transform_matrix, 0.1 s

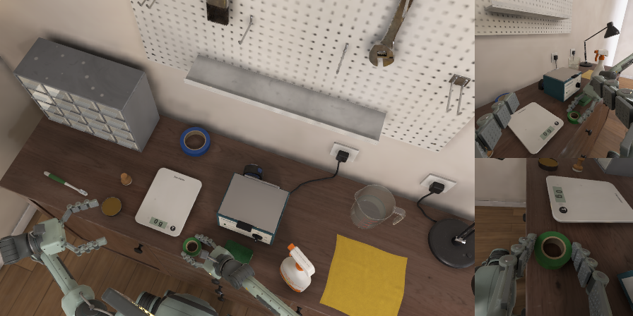R 399 23 26, 22 78 -59, 96 -27 0, 60. L 329 245 284, 66 -74 -7, -72 -66 20, 116. Camera 142 -235 1442, 39 15 -91, 36 -93 0
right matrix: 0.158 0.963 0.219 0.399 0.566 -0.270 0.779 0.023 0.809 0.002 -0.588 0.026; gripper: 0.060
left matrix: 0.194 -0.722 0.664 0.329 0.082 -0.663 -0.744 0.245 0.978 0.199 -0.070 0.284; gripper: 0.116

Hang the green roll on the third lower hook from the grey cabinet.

right matrix: 0.159 0.963 0.218 0.399 0.570 -0.270 0.776 0.023 0.806 0.000 -0.592 0.032; gripper: 0.046
left matrix: 0.195 -0.722 0.664 0.329 0.082 -0.663 -0.744 0.245 0.977 0.199 -0.070 0.293
